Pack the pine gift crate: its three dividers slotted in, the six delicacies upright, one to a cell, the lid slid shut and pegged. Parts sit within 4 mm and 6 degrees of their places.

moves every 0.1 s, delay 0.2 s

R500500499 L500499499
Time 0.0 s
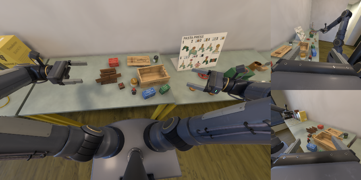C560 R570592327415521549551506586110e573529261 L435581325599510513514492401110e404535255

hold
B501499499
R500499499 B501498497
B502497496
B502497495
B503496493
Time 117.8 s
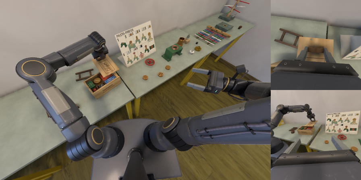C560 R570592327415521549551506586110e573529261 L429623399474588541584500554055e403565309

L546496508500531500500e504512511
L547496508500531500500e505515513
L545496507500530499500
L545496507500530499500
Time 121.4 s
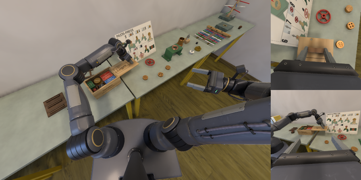C560 R570592327415521549551506586110e573529261 L485637405536588532567500426055e414590327

hold
hold
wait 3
L494499494
L488498489
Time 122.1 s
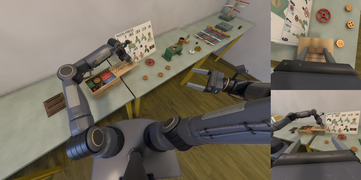C560 R570592327415521549551506586110e573529261 L484637405536588532567499426055e413590326

L480498482
L474499477
L472499474500501500500e468498480
L471499474e469499479
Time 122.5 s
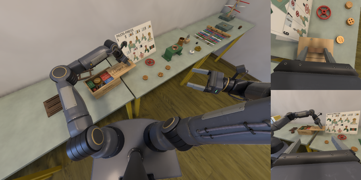C560 R570592327415521549551506586110e573529260 L478637399536588532568500426055e407589323

L470499473e470496476
L471499474e473496476
L471499473
L470499473
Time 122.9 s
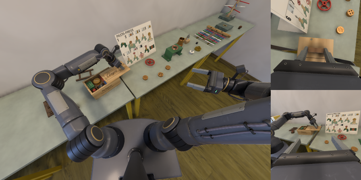C560 R570592327415521549551506586110e573529261 L466637388536587532567500426056e393587313

L472498474
L473498475
L475498477
L480498482
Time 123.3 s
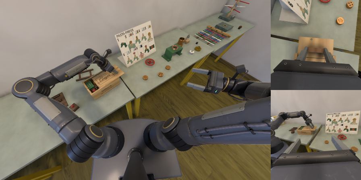C560 R570592327415521549551506586110e573529261 L453637377536587532567500426055e382585301

L487497488
L492497492
L494498494
L495498494
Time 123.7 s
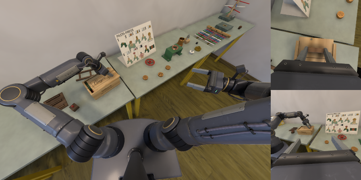C560 R570592327415521549551506586110e573529261 L446637370536588532567500426055e376584291

hold
hold
hold
hold
